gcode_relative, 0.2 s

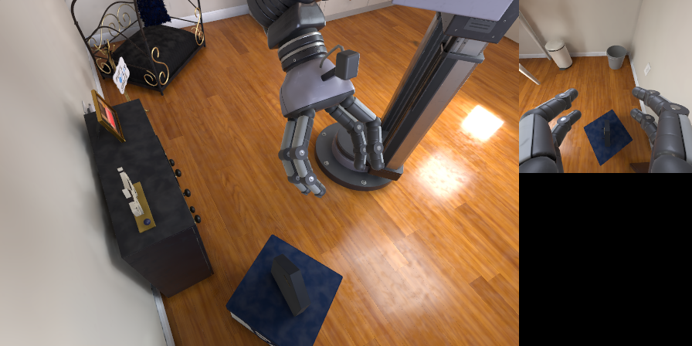R 208 891 921, -55 55 -63, 71 70 0, 78, tips 18 -47 147, 18 47 147, -18 47 147, -18 -47 147. Camera 254 1135 1225, 16 -56 -82, -95 -31 3

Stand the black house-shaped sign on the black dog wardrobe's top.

G91 G1 X0.1 Y-0.1 Z-8.5 A0.0 B0.0 C0.0 S77.5
